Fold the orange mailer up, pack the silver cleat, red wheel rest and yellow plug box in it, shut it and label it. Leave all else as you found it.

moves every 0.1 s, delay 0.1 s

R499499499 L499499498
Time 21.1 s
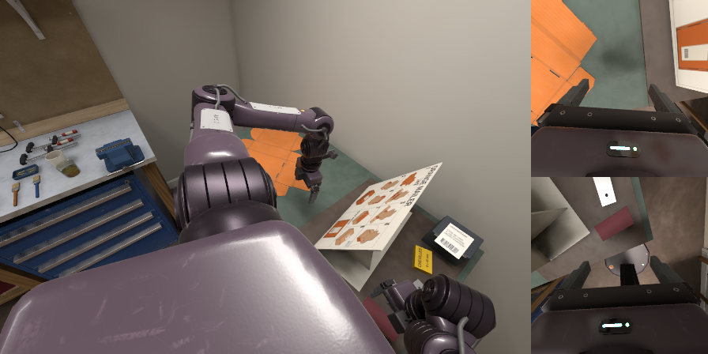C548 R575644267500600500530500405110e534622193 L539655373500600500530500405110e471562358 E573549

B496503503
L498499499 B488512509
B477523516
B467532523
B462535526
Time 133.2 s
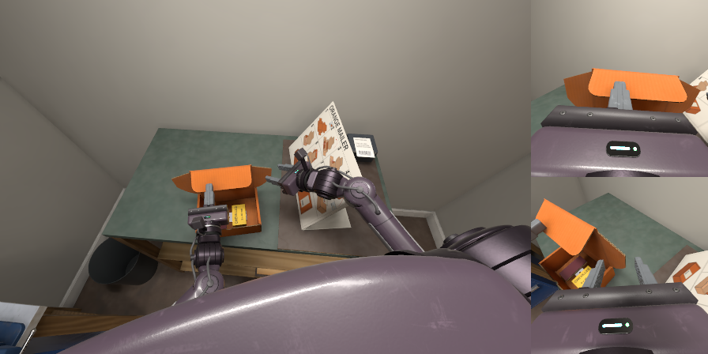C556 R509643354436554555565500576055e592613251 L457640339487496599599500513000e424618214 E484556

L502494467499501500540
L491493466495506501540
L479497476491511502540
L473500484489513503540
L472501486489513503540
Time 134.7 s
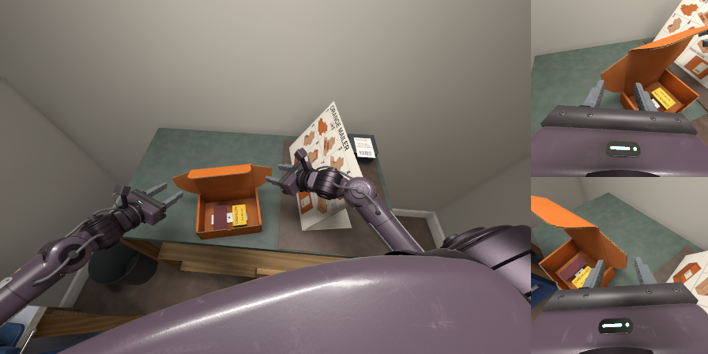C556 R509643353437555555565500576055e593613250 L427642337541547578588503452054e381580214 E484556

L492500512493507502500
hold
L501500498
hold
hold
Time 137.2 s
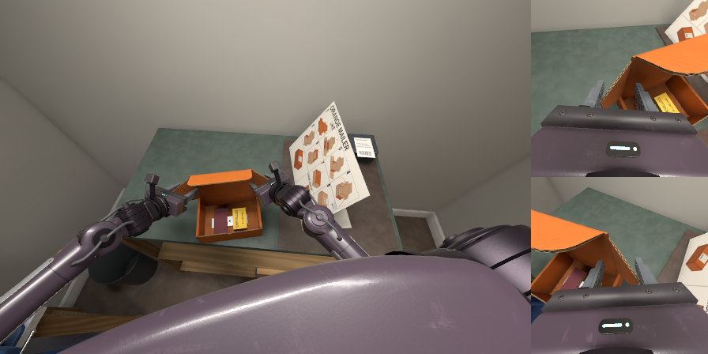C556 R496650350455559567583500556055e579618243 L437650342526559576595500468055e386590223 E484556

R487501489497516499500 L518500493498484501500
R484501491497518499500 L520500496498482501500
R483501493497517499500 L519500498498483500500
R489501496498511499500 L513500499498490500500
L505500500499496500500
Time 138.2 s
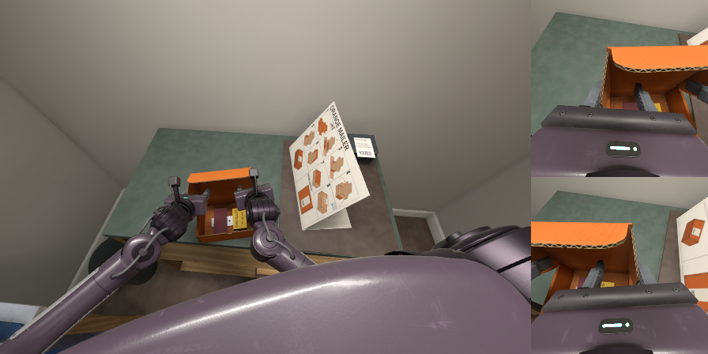C556 R488651345478563574596500528055e561622244 L446651340501563578600500498055e395600224 E484556

R509498494497513500500 L495498493497488500500
R510497493496515499500 L494497490496485500500
R510497492496514499500 L494497490496486500500
R507498494498509500500 L497498493498491500500
hold
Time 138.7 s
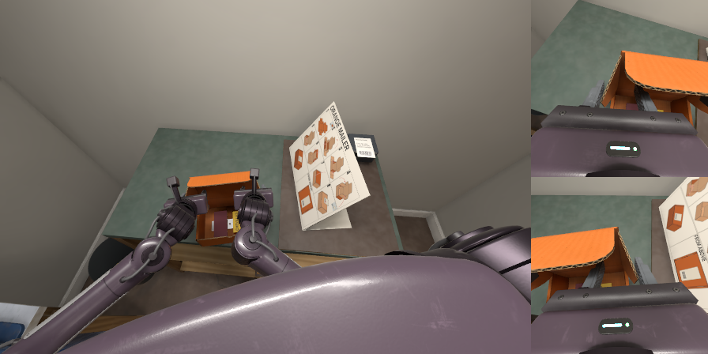C556 R492650342494567574600501507055e553622243 L443650336486567573598500519055e397603224 E484556

hold
R501500500500500500460 L502499499500500500460
R501500499500500500460 L501499499500500500460
R501499499500500500460 L501499499500500500460
R501499499500500500460
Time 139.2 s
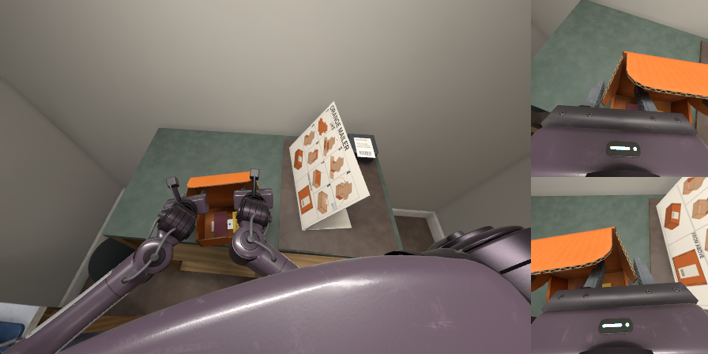C556 R493650342495567574600500506044e551622243 L443650336485567573598500520054e397603225 E484556

R500500500500500500463 L502500499500500500460
R501500500 L501500500500500500467
hold
hold
hold
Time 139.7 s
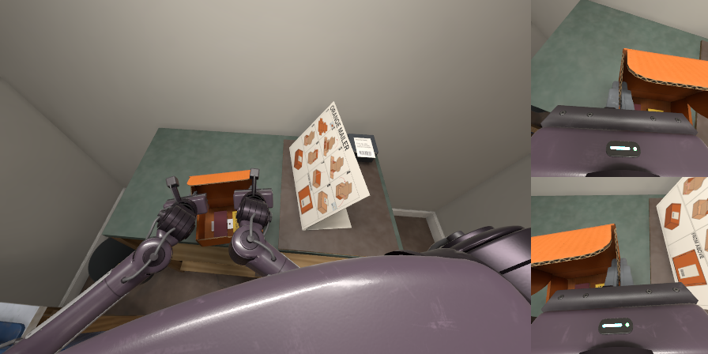C556 R492650342495567574600500506003e551622243 L443650336485567573598500520002e398603225 E484556

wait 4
L502499499
hold
R501499499500501500500
hold
hold
R502502494507500501500 L504502493507500501500
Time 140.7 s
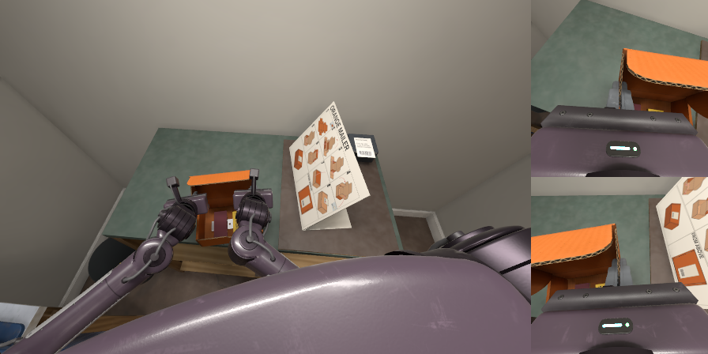C556 R492650342496567574600500506002e551622243 L443650336485567573598500520002e398603225 E484556

R503506488515500502500 L505505488515500502500e492492504
R503508485518500502500 L504507485518500502500e499498501
R503509485517500502500 L504509486517500502500
R503510487517500502500 L503510487516500502500
R502511488516500502500 L503511488516500502500
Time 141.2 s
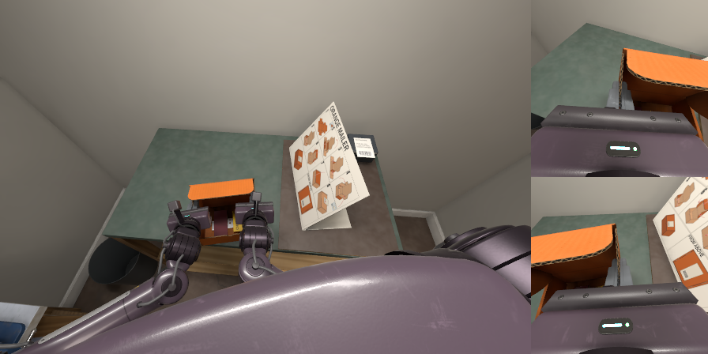C556 R493654337494543590600502506002e562620237 L444653330483543589598498520002e398604224 E484556

R502512489516500502500 L503512488516500502500
R502513489516500502500 L502513489515500502500
R502514490515499501500 L502514490515501502500
R503515491515498500500 L501515491515501503500
R503516493515499500500 L501515492514501503500
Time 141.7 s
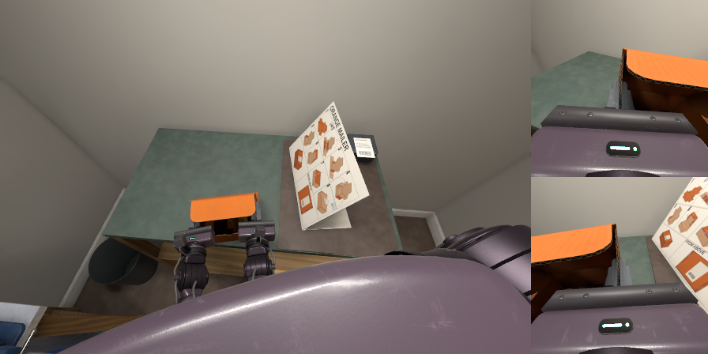C556 R494659332492513599600504507002e562620237 L444659325482512598598497518002e406610222 E484556

R502515494513499501500 L501515493513501503500e528515498
R501510496506499500500 L502510495506501502500e519510496
R501505498
R501503499497500500500
L501503498498500500500
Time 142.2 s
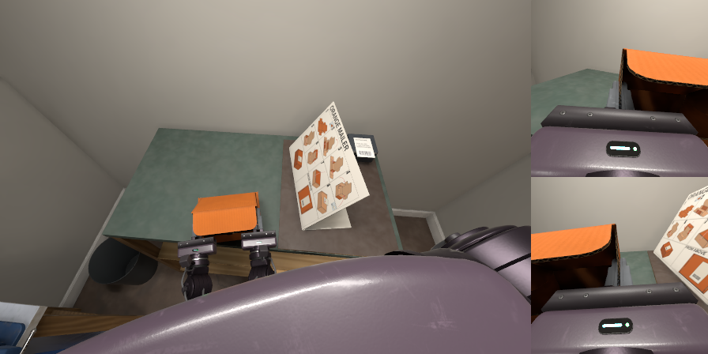C556 R494664329490491599599503511002e554621239 L444663323484491598599497516002e418616222 E484556

hold
hold
L501503498497500500520
hold
hold
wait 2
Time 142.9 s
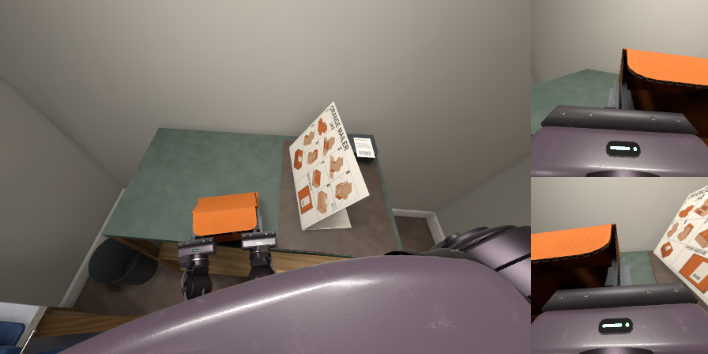C556 R494664329490490599599503511002e554621239 L444663323484490598599498515002e418616222 E484556

L501501499
hold
hold
L501499496
L504499477e501499480
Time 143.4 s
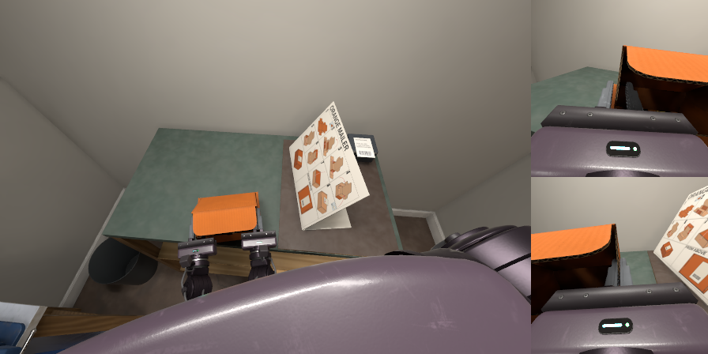C556 R494664329490491599599503511002e554621239 L445664322484493599599498515022e417616221 E484556

L505498458499500500478e501497462
L498494456497501501500e489489458
L487490467494502503500e476480464
L479488485489504504500e464471475
L476487499486506505500e456466488
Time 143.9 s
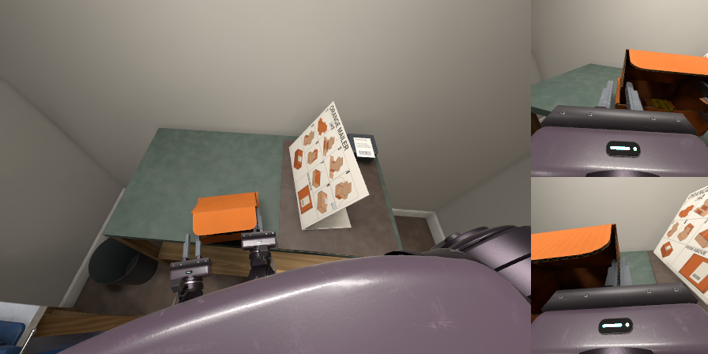C556 R494664330489491599599503511002e554621239 L443662306486498599599501514022e412611205 E484556

L480486511485507506500e457466501
L488487519484506506500
L499490526484506506500
L508493529484506506500
L510494530484506506500
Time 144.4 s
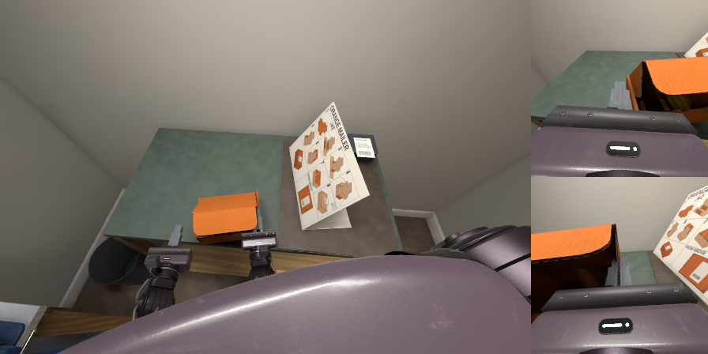C556 R495664330490491599599503511002e554621239 L435655314497529596599514499000e392594206 E484556

L510494529484507506500
L510494529484507505500
L511494529484506505500
L510493529484506506500
L510494528484507506500
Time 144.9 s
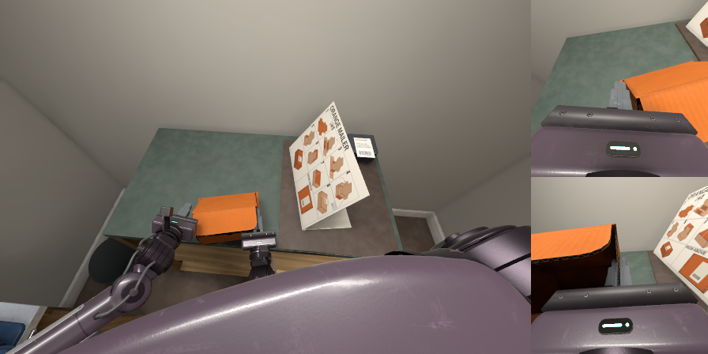C556 R495664329490491599599503511002e554621239 L440653329502554584596521484000e388593216 E484556

L511497527484506506500
L512500526484506506500
L516508523483507506500
L519517519483507506500
L521521515484506506500
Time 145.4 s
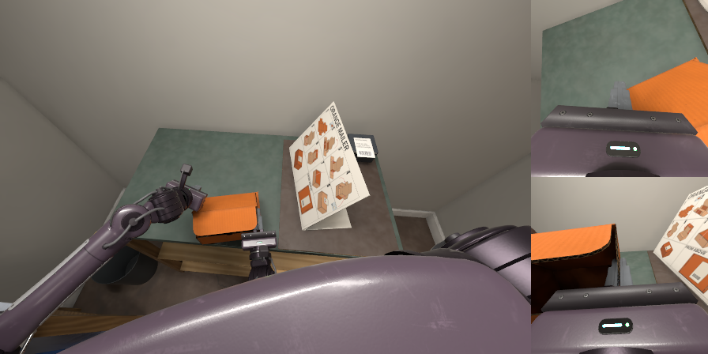C556 R495664329490491599599503511002e554621238 L446653344503576564591525466000e395599236 E484556

L521522513484506506500e534508546
L520522513484506506500
L520522513484506506500
L521522513483506506500
R501503499497500500520 L519521511485506505500
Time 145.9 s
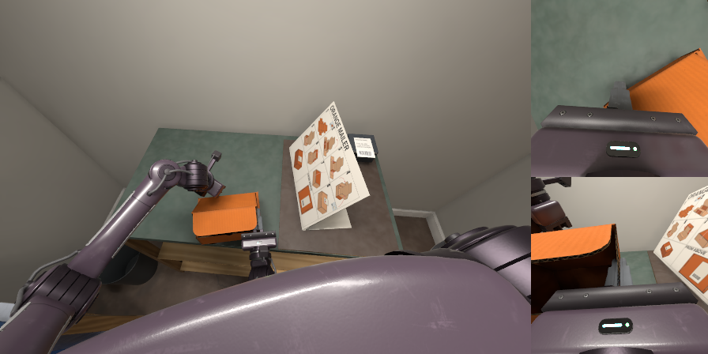C556 R494664329490491599599503511002e554621238 L456665353500592538583521449000e414603260 E484556

L512522500491504503500
L504522490
R500503499 L500514490
R500499496
R503499479
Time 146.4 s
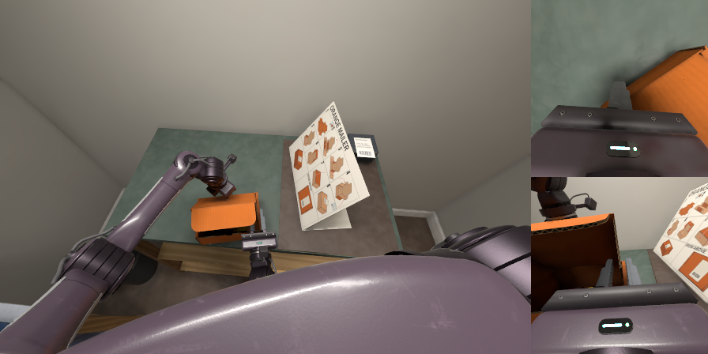C556 R494664328490493599599503511022e554621237 L462676353497597524579517441000e425602268 E484556

R505499460
R506498451e502490468
R506496451500500500478e502486463
R505491456498496499500e520487470
R501485463495492497500
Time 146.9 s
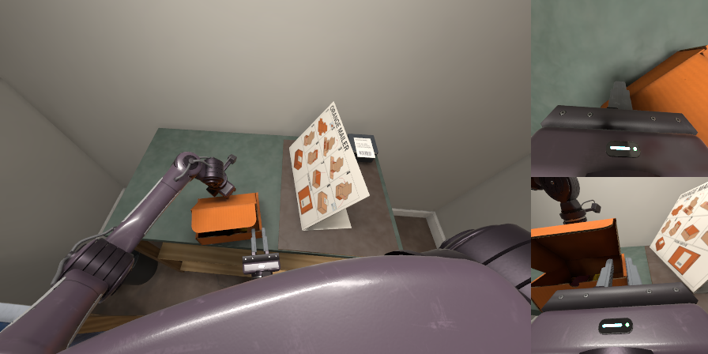C556 R497663306489495599599503512022e561615221 L461676353497597524579517441000e425602269 E484556

R492478475492489497500
R483472487491487497500
R477469495491486497500
R473470498491487496500
R471471501492488496500
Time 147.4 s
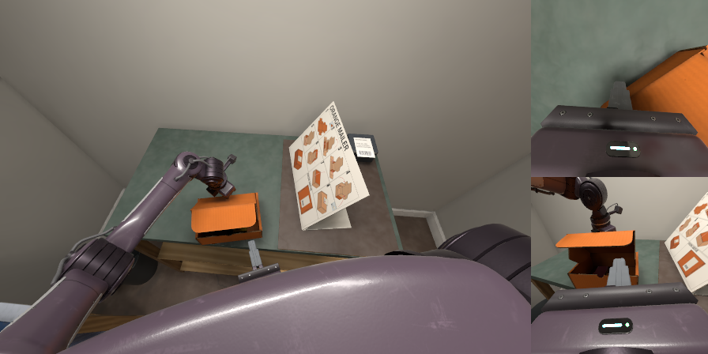C556 R490651297469510595595500531000e578611221 L461676353497597524579517441000e424602269 E484556

R470472506493489497500
R469477517496493499500
R470485525
R481492518
R494497505
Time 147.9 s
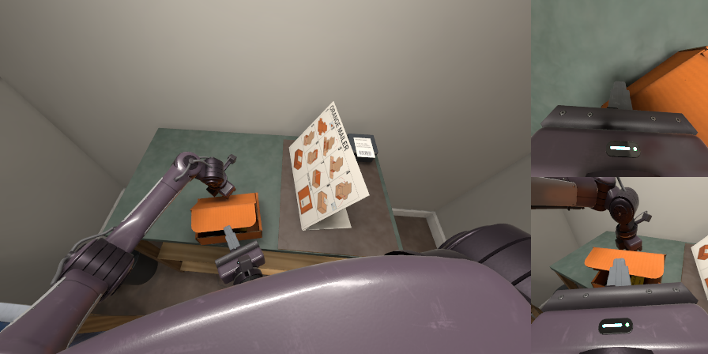C556 R474638304456521587589500545000e576615227 L461676353497597524579517441000e424602269 E484556

hold
hold
hold
hold
R500500499
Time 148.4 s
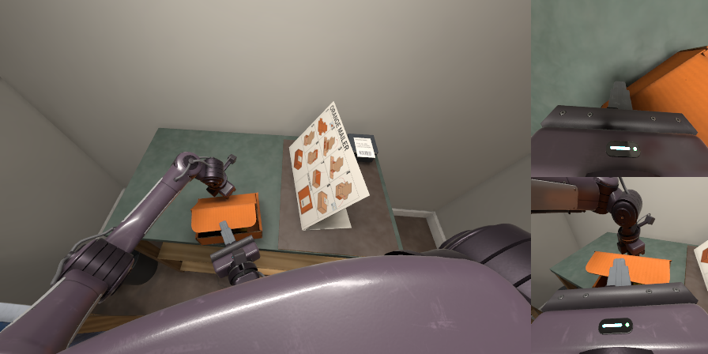C556 R472637306456521587589500545000e575615228 L461676353497597524579517441000e424602269 E484556

hold
R501499498
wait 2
R499512511 L501501495493500500500
R498524519 L502501492489501499500
R499527507500501500500 L503500495496501499500
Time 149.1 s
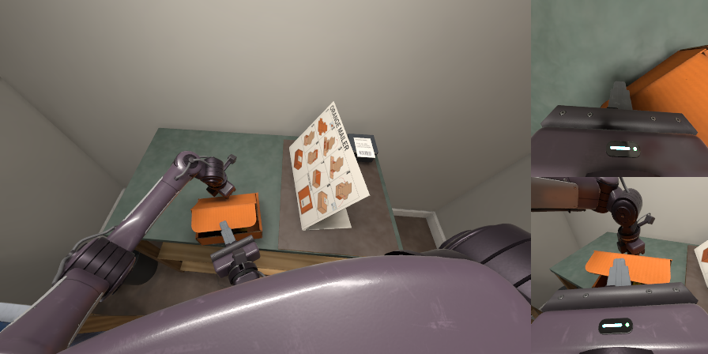C556 R472640308456521587589500545000e575616229 L461676353497598520579514440000e427601271 E484556

R502526490 L501499498505500501500
R501528487 L500497498509500502500
R500530495e494503506 L500497498510500501500
R499528506 L500498500509500501500
R499524512 L500499501508500501500
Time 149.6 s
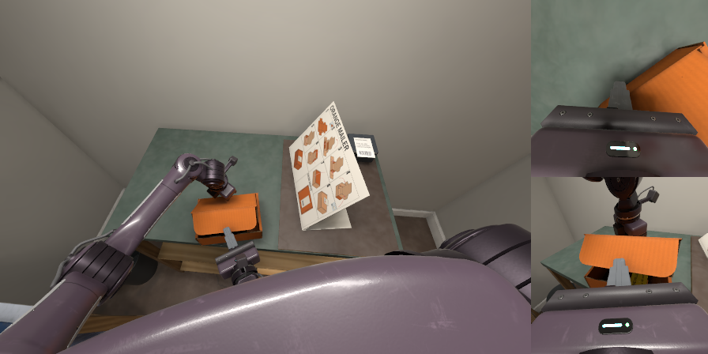C556 R472657308457520588590500544000e570618232 L462676352496596528578520441000e422603266 E484556

R499518514 L501499502507500501500
R499513511 L500498501507500500500
R500509504 L501497499507501500500
R501506498 L500498498507500501500
R501505495 L500498500509500501500
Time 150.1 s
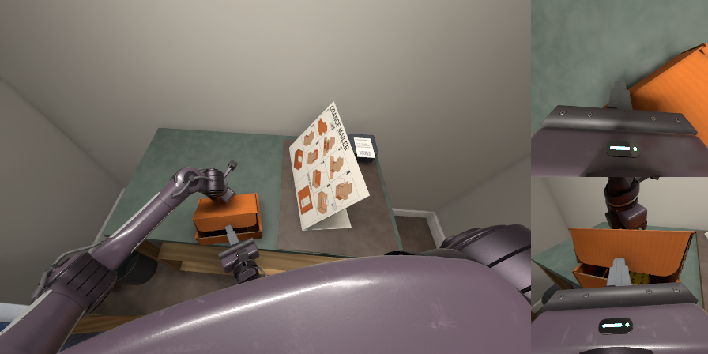C556 R471665313457520588590500544000e567619234 L462675352496592539578528444000e417603262 E484556

R501505494 L501498500511500501500
R501506494 L501498499512500502500
R501505493 L501499498512501502500
R502497483 L501500498512501502500
R506489474501500499500 L500499498512501502500
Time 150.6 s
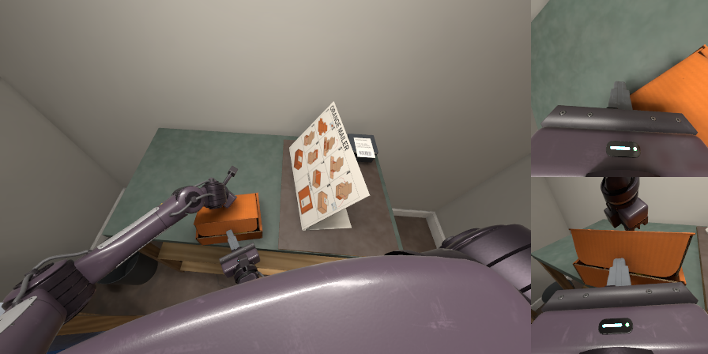C556 R472668310457521588590500544000e567619233 L462674353493583556578539451000e410601258 E484556

R520488477504500493500 L500501498512500502500
R533488487508501488500 L500503497513500503500
R539488492509501485500 L501498500514501503500
R539489493509501485500 L501498500514501503500
R539489493509501485500 L500498500514500502500e502494511
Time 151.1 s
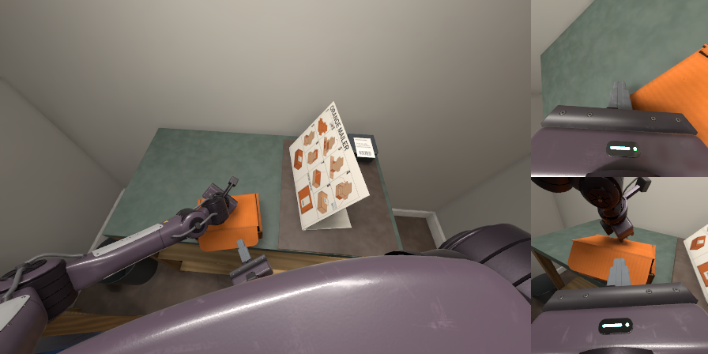C556 R484662301461519590589482543000e577614228 L462673353492569572576551460000e405597259 E484556

R536489493509501486500 L500498499513500502500
R522493495506501491500 L500498499511500502500
R507497498 L500498499508500502500
L500499499505500501500
hold
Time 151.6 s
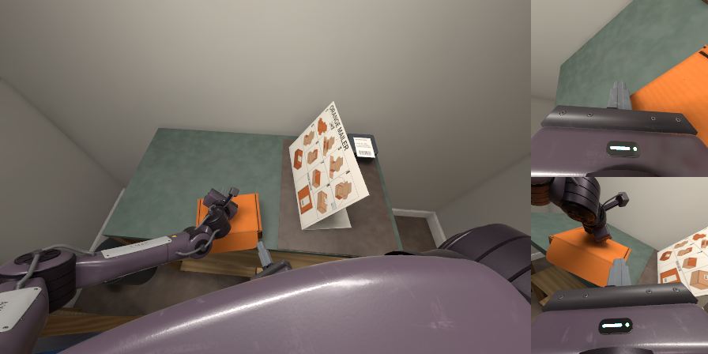C556 R498658298465516592583460538000e587610227 L462671353490553584575560472000e407596263 E484556

hold
hold
hold
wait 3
L499504497494499500500
L499505496487498499500
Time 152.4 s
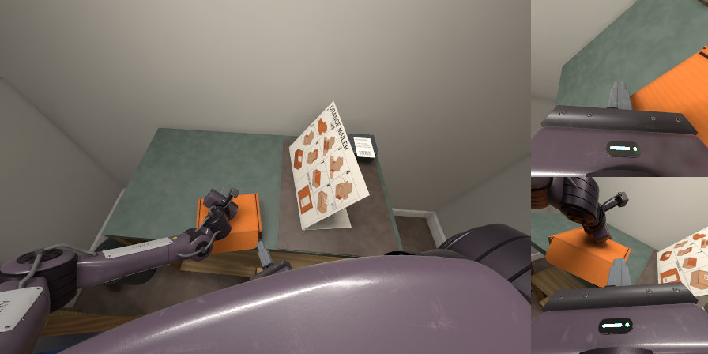C556 R498658298465516592583460538000e587610227 L462671353490553584575559472000e407596263 E484556

L499504497485498499500
L500502499484499498500
R500500499 L500502499482500498500
L500502499482500498500
L500502499482500497500e517511501
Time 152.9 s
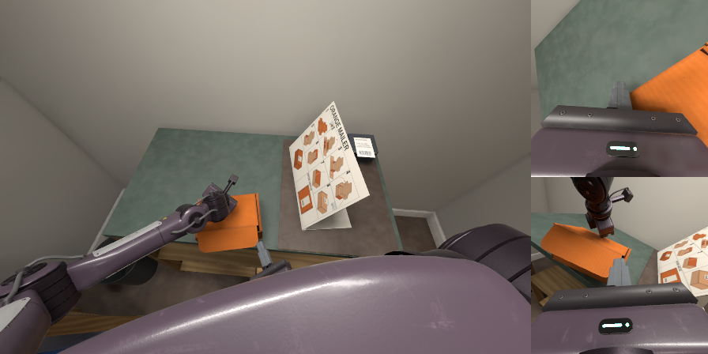C556 R498658298465516592583460538000e587610227 L461674352490577563578545457000e406599258 E484556

L500503498482500497500
L500503497483500498500
L501502497484500498500
L501502497486500498500
L501502497488500498500
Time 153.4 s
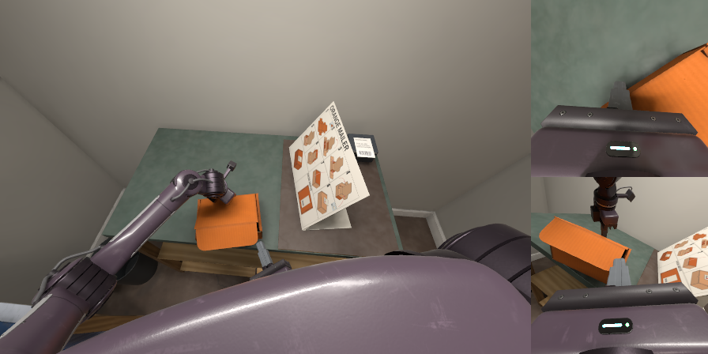C556 R498658298465516592583460538000e586610227 L461675351495593536580525446000e417605260 E484556

L500500498493500499500
hold
hold
hold
hold
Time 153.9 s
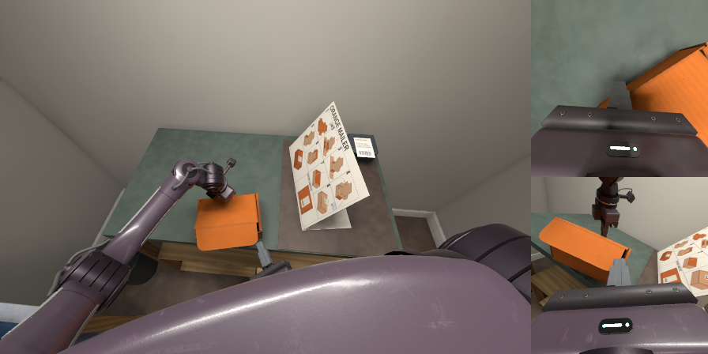C556 R498658298465516592583460538000e586610227 L461676351496596528580520444000e423605264 E484556

hold
L500499499
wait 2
R501508496500495504500
R501516494499489507500
R501519494499487508500
R500519494499487509500e511500518
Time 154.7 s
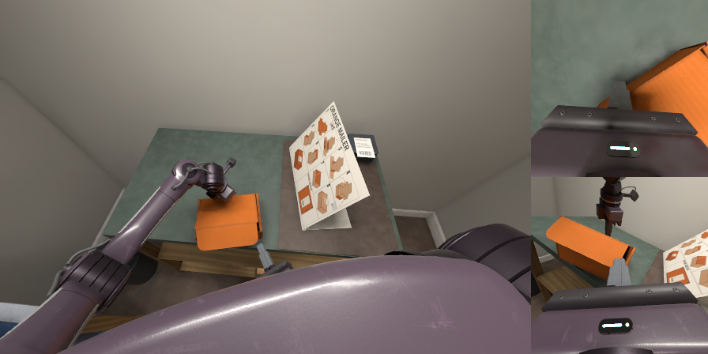C556 R498663297455514588581466547000e591609231 L461676351496596528580520444000e423605264 E484556

R495521496499490507500e502504515
R488521499499493504500
R479517504499496502500
R474513510
R474506516
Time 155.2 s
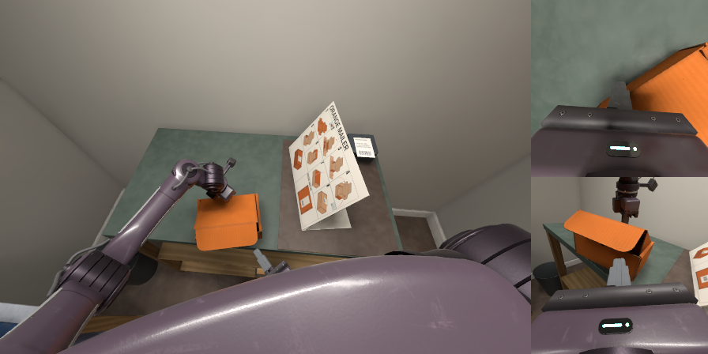C556 R493672296442510581577475558000e588613235 L461676350496596528580520444000e422605264 E484556

R477499519
R487487512
R497476504
R501472501
R500472503
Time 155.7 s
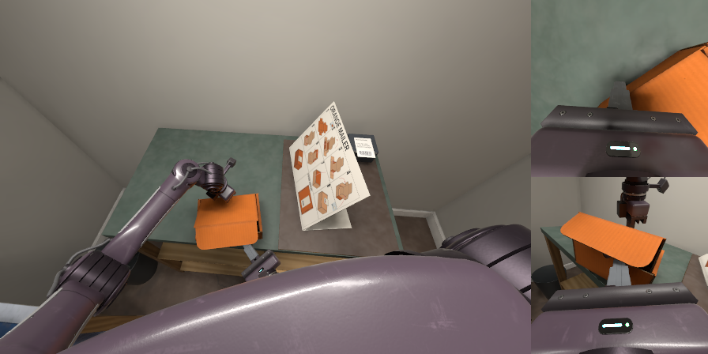C556 R484669303442511581577474559000e584615238 L461676350496596528580520444000e423605263 E484556

R499473506
R499477504 L499500499
R501487488
R503495471500501501500
R501492473497504503500e499497486
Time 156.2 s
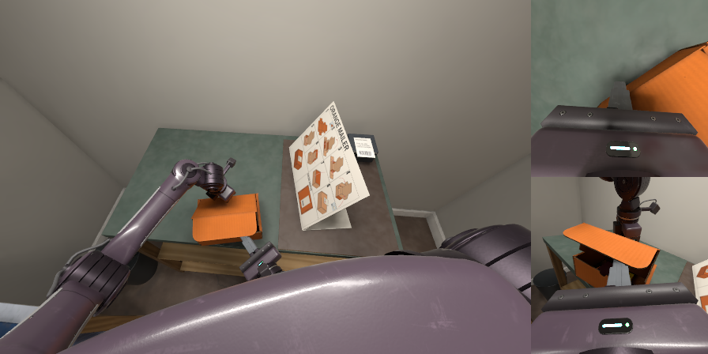C556 R484657303442511581577475559000e589613238 L461676350496596528580520444000e423605263 E484556

R497485485493506506500
R495481495490508508500
R494480499489509508500
R491480502490508507500
R486482505492506506500
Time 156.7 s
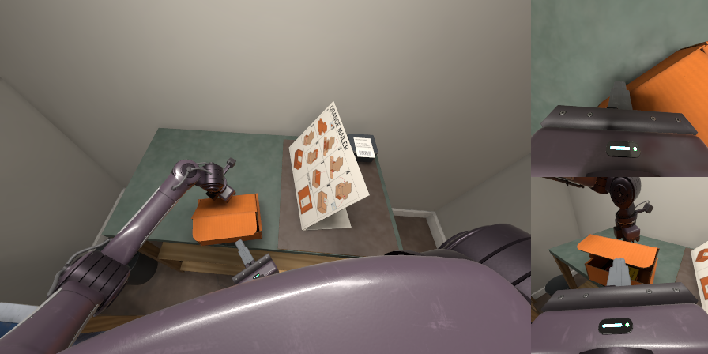C556 R482649297450517585585491552000e587612230 L461676350496596528580520444000e423605264 E484556

R480485513496504504500
R476489519
R483494514500500500500
hold
hold
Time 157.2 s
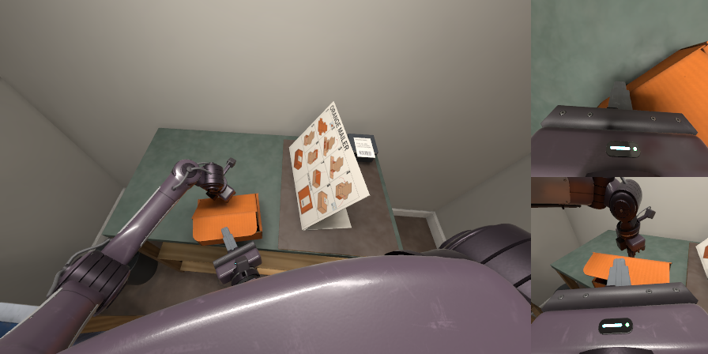C556 R473642303455521587589500546000e576615229 L461676350496596528580520444000e423605264 E484556

hold
hold
hold
R499513507500502500500 L502499501500502500500
R498526514500503500500 L503499502500504500500
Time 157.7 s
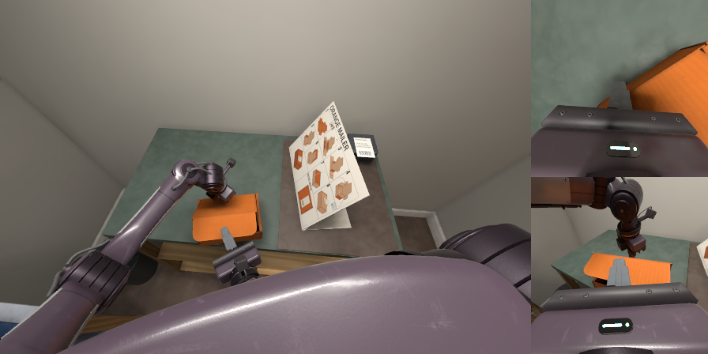C556 R472642303454521587588500547000e576615229 L461676350496596528580520444000e423605264 E484556

R498525510500502500500 L502499501501503500500
R499519504 L501499500502501500500
R500517502 L501499499503500501500
R501516504 L501498499503500501500
R500514506 L501499499503500500500
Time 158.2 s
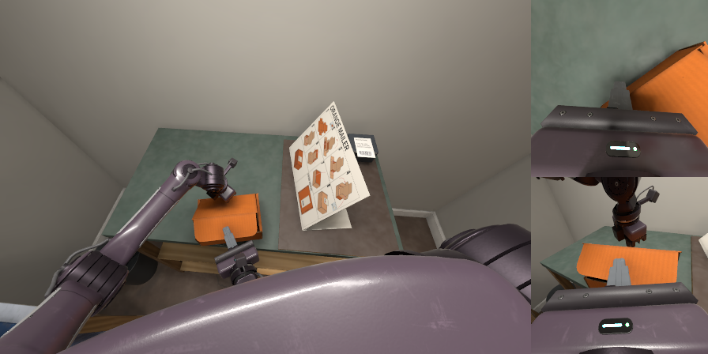C556 R472654308457521588590500544000e571617231 L462676351497595530578522441000e422605263 E484556

R500512509 L500499500504500500500
R499511509 L500500499504500501500
R500510507 L500499499504500501500
R500508503 L500499500506500501500
R500508500 L500498500508500501500
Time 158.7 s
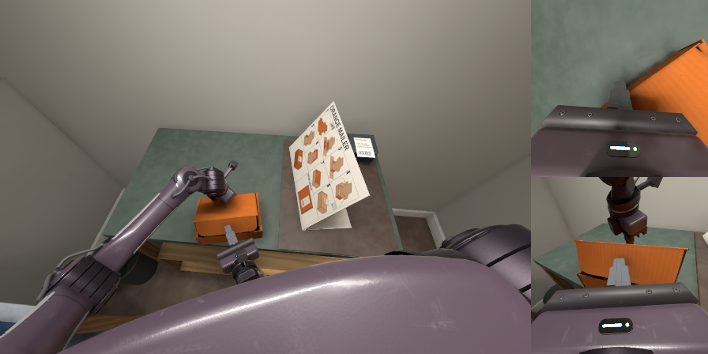C556 R471661312457521588590500544000e568618233 L462675351496593537578527443000e418605261 E484556

hold
R501501500
hold
hold
R500502503 L500500499
R499503505 L499500499501500500500
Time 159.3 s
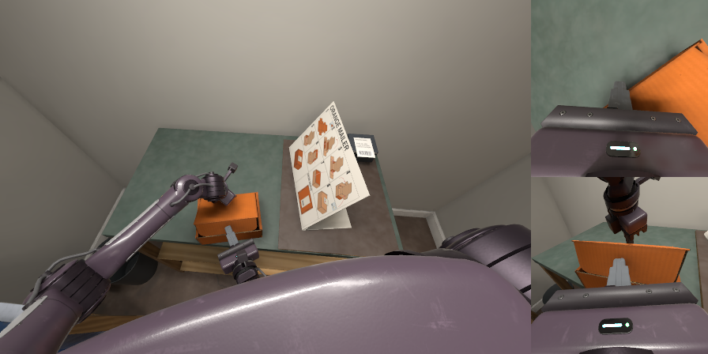C556 R471663312457521588590500544000e568619233 L462675352495590544577531445000e415604259 E484556

R499504503 L499499500504500500500
R499505501 L499499500507500501500
R500505499 L500499499509500501500
R500504498 L500499498508500501500
L500499498505500501500
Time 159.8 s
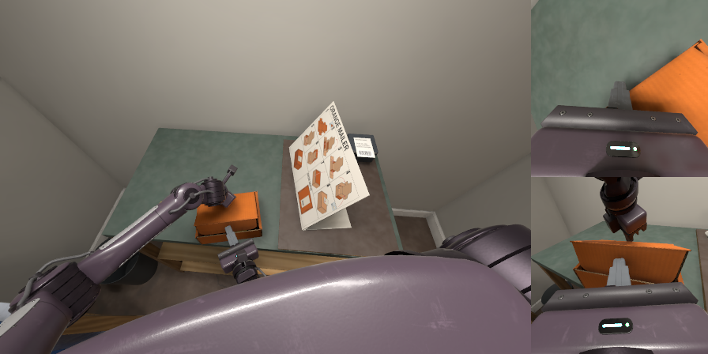C556 R471666313457520588590500544000e566619234 L461674353494585552577537448000e411603258 E484556

hold
R500500500
hold
R500501500 L500500499501500500500
R500503499 L500499501506500501500
R499504495 L500498502510501501500
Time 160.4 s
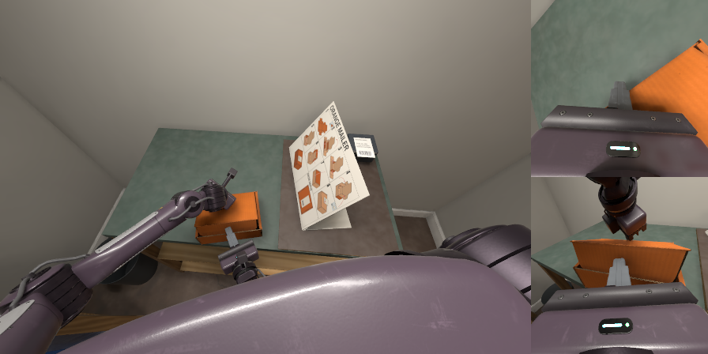C556 R471666312457520588590500544000e566619234 L461674352493582557577540451000e409602257 E484556

R501498484 L500499501512501501500
R505490473501500499500e509495490 L499498501513500502500
R519487477504501493500 L499497500513500502500
R533488486507501487500 L500497499514500502500
R539488492509501485500 L500497499514500502500
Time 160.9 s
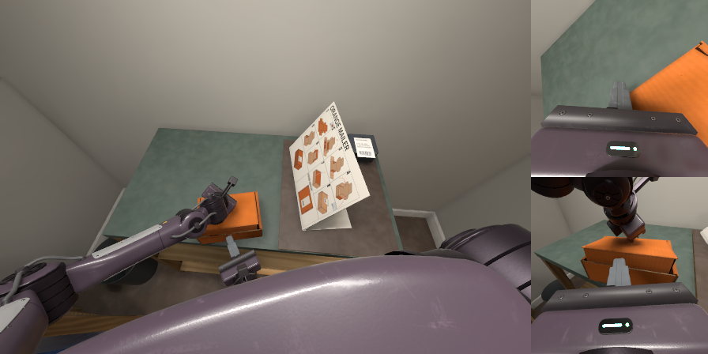C556 R475664304459521589590495543000e570617230 L462673353492569572576551460000e406598258 E484556

R540488493510501485500 L501497499513500502500
R539489492509501485500 L500498500510500502500
R536489493509501486500 L501498499508501501500
R522493495506501491500
L500500499502500501500
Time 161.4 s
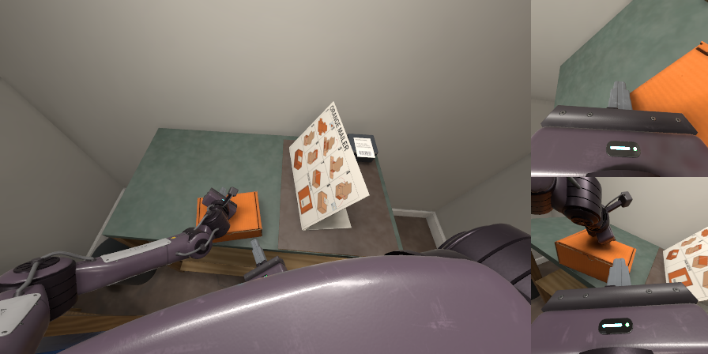C556 R497658300465516592584461538000e586611228 L461672353491553585575560471000e406598260 E484556

hold
hold
hold
hold
R524503502502501494526 L499479499e491490503
